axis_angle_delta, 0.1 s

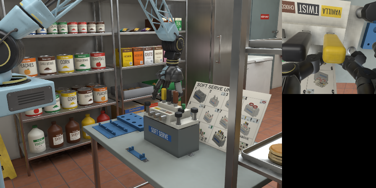R 748 -160 205, 1 6 -100, 16 99 7, 10, tips 0 -18 174, 30 95 176, 0 16 177, -30 108 171. Base. Camera -203 -892 527, 69 68 -23, 70 -72 -3

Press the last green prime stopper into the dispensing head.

position: 0.0 0.1 -0.5; rotation: 0.25 0.97 0.06 0.4; gripper: 0.0; thumb: 0.0 0.1 0.0; index: 0.0 -0.1 0.0; middle: 0.0 -0.4 -0.1; ring: 0.0 0.0 0.0
